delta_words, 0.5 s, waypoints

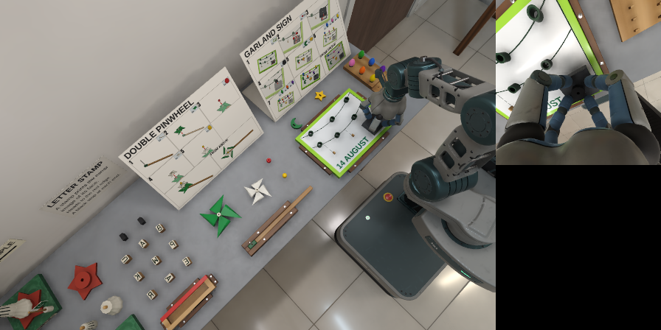R 341 983 490, 0 100 0, 85 0 -53, 38, tips 0 -28 157, 28 0 157, 0 29 157, -28 0 157. Base. Camera 1040, -10 94 32, 99 11 0

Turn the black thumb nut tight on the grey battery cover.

R right 0 ccw 31 open 1t500500501i500500501m500500501r499500500 B500500500
